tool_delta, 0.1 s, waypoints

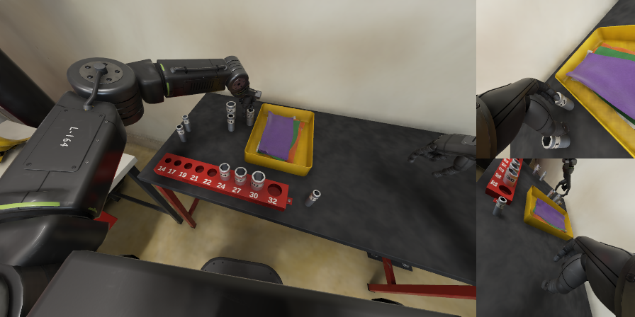R 465 325 228, 11 99 8, -61 0 80, 25, tips 12 13 105, 13 66 105, 5 37 62, -8 34 56, -18 33 50. L 38 384 542, -1 100 -1, -43 -1 -90, 43, tips 12 -12 104, 20 -67 105, 5 -67 105, -9 -34 55, -18 -33 50. Base. Head 8 52. Camera 503, 0 79 61, 100 0 0

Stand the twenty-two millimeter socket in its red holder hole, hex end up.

R500500500499500500499t500500500i500500500m500500500r500500499l500500500 L493454507501499495500t500499500i500501500m500501500r500500499l499500499 B500500500 E500500
